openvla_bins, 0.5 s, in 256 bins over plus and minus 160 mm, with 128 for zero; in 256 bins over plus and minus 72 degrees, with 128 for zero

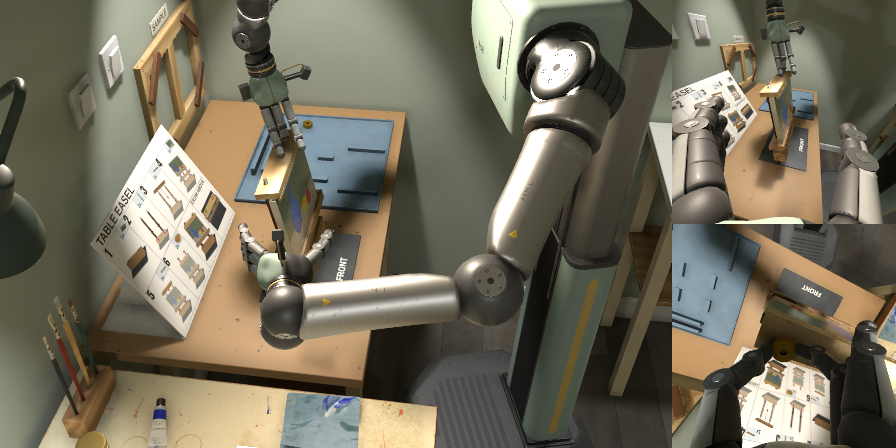R -119 -202 1628, 21 76 62, 31 55 -77, 22, tips 0 -21 144, 23 86 142, 0 19 146, -23 83 144. L -89 26 1331, -5 -54 84, 100 -5 3, 126, tips 0 76 145, 23 -74 147, 0 -74 147, -23 -74 147. Base. Camera 1249, -3 -75 -66

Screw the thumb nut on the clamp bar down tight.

128 128 128 131 140 137 13 128 128 128 128 128 128 128 128 128 128 128 128 128 128 128 128 128 128 255 128 128 128 128 128 128 128 128 128 128 128 128 128 128 128
